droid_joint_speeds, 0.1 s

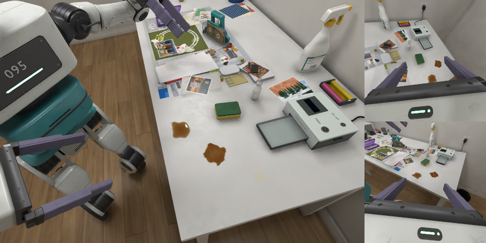R joints 49 53 -30 128 -84 67 -4, 410 -65 266, 25 80 -54, 93 -35 -9, 128. L joints -8 71 60 141 86 -99 -114, 375 388 323, 74 -1 -67, 34 -86 39, 128. Torso joints 294. Camera 704 -105 635, -37 48 -80, 85 51 -9

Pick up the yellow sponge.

[0.00, 0.00, 0.00, 0.00, 0.00, 0.00, 0.00, 0.00, 0.00, 0.00, 0.00, 0.00, 0.00, 0.00, 0.00, 0.00, 0.000]
